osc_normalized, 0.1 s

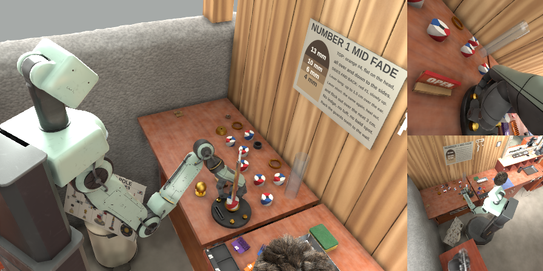R 514 -268 773, -26 -17 -95, 52 -86 1, 4, tips 22 38 128, 25 69 129, 8 53 76, -14 51 67. Base. Camera -323 -575 1836, 68 37 -64, 51 -86 5

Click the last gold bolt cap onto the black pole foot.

[0.006, -0.009, 0.065, -0.007, -0.019, -0.004, 1.00, 0.000, 0.000, 0.000, 0.000, 0.000, 0.000, 0.000, 0.000, 0.000, 0.000, 0.000, 0.000, 0.000, 0.000, 0.000]
